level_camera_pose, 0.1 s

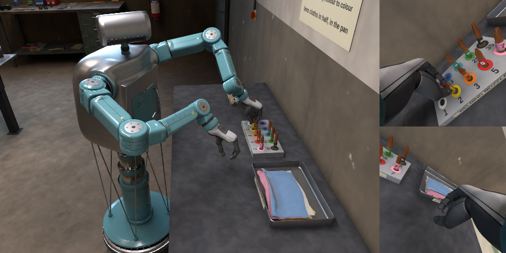R 133 724 959, 7 100 -3, 92 -7 -39, 20, tips 15 29 124, 21 64 125, 4 64 125. L 302 770 1289, 6 100 1, -100 6 1, 3, tips 17 -33 124, 17 -57 125, 7 -45 63. Base. Camera 846, -1 52 85, 100 3 0
R533681490507600497592493461020t500500500i500500500m500500500 L576693572506600501400506501003t500500500i500500500m500500500 B500500500

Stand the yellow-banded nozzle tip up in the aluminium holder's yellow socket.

R533681490507600497592493461021 L575694573506600501400506501000t502486496i502514495
